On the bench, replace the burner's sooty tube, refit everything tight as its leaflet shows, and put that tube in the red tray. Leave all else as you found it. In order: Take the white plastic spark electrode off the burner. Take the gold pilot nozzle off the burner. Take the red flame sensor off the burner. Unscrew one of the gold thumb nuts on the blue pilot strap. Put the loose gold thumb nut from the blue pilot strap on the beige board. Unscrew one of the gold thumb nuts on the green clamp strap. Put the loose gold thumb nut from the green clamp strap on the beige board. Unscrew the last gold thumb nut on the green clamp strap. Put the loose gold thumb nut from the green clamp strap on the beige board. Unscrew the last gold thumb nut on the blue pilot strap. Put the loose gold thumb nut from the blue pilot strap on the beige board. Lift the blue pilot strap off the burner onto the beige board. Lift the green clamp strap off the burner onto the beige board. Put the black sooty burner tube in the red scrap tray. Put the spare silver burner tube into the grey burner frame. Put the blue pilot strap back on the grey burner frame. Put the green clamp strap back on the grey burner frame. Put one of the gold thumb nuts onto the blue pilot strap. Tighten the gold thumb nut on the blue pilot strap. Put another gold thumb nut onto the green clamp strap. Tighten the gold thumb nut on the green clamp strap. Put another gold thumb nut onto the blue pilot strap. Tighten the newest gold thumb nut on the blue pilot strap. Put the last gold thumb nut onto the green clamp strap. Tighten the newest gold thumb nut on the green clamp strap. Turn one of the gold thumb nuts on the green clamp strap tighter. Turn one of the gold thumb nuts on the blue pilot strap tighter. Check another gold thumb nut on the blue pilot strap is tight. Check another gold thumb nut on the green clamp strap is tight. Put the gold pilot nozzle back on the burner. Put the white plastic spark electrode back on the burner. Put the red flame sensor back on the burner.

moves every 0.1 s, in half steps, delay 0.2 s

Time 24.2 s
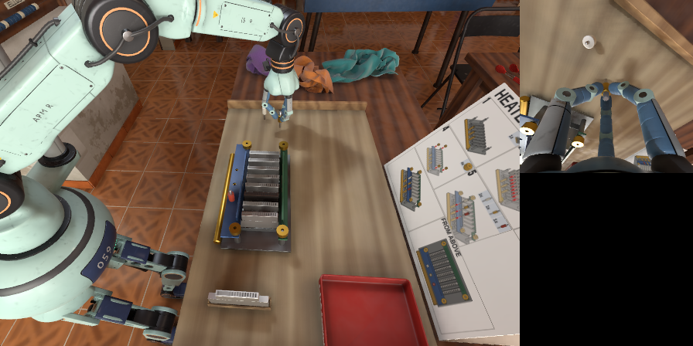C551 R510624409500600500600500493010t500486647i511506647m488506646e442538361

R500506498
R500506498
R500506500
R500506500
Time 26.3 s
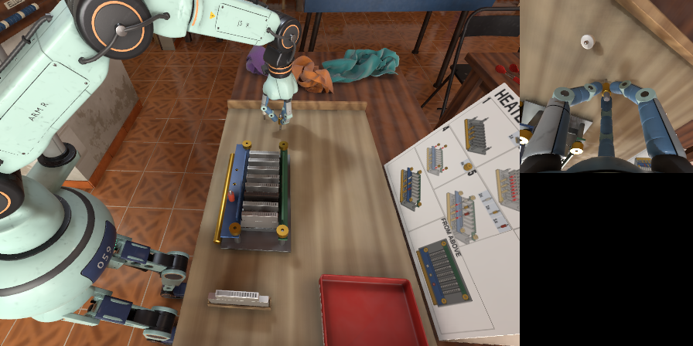C551 R510626408503600503600497493014t500484647i513507647m487508646e441535359

Ri500500499
Rt500498500i501501499m498501500
hold
Rt500499500
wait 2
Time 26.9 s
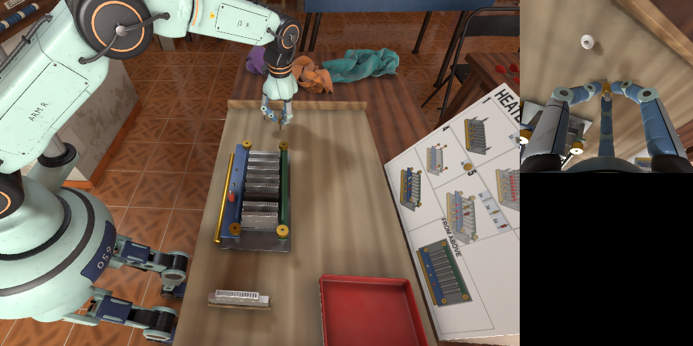C551 R510626408503600503600497493017t500483647i514508646m486508646e441535359

R500500500502498500500t500496500i504502500m497502500
R500498500
R500488500500500500500
R500478500
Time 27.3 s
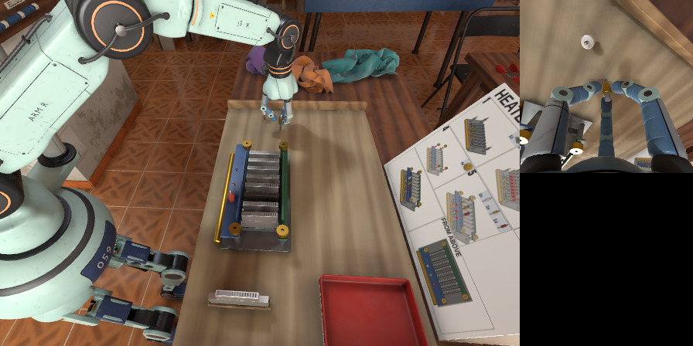C551 R510626408503600503600497494020t500482647i515509646m485509647e441535359

R500472500
R500470500
R500458500
R497446497
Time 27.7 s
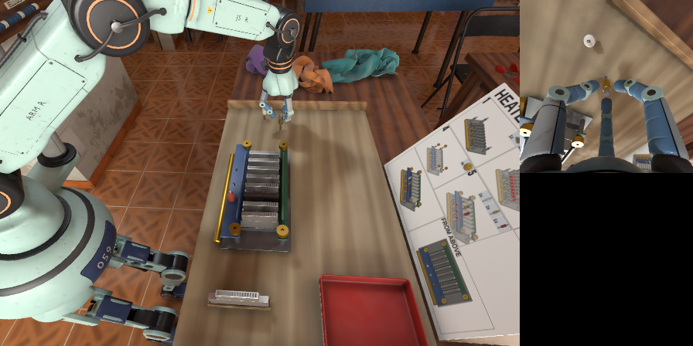C551 R510622408503600503600497494026t500479647i518511646m482511647e440534359

R488448476
R480458451
R469472421499502502500
R457486399
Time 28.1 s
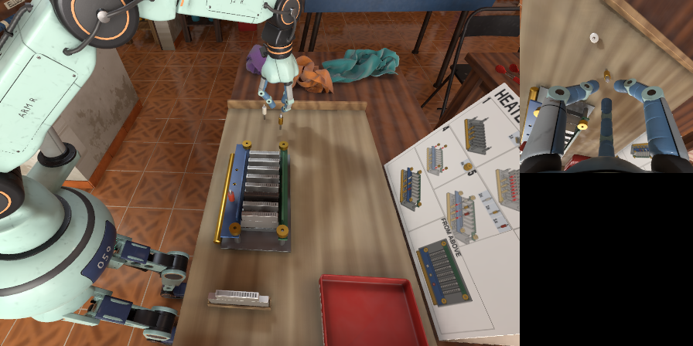C551 R509612406503600504600497494026t500479647i519511646m482511647e437529356

R450494387499500502500
R450498387
R452500386497500503500
R452500384
